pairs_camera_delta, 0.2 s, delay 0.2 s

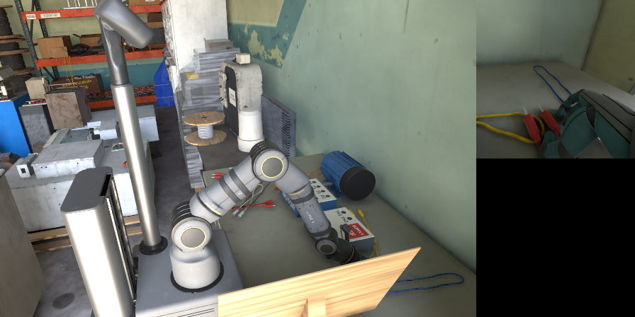R 421 356 1021, 44 56 70, 72 25 -65, 18, tips 14 18 90, 14 60 91, 5 37 63. Base. Camera 764, -6 -91 -41

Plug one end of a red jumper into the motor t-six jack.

position x=+0 y=+0 z=+1 grip=-8 thumb thumb_x=+0 thumb_y=+5 thumb_z=+0 index index_x=+1 index_y=-7 index_z=+1 middle middle_x=-1 middle_y=+0 middle_z=+0 | base forward=+0 left=+0 turn_left=+0.0
